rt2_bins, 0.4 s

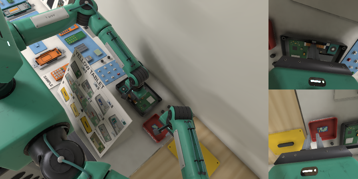R 476 -354 80, -1 0 -100, 0 100 0, 20. L 496 -108 28, -1 0 -100, 0 100 0, 0. Base. Camera 114 -390 948, 40 30 -87, 74 -66 11

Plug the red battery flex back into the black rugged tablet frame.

0 128 128 128 128 128 128 209 135 145 155 129 128 117 255 128 128 128
